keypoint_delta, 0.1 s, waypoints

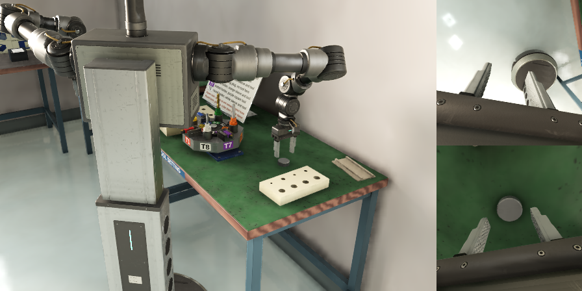R 270 833 1606, 0 100 0, -86 0 -52, 68. L -584 656 1825, 0 100 0, 98 0 -19, 58. Base. Camera 889, 0 45 89, 100 0 0

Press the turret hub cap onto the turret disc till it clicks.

R500520500 L499500500500501500500501500 B500500500
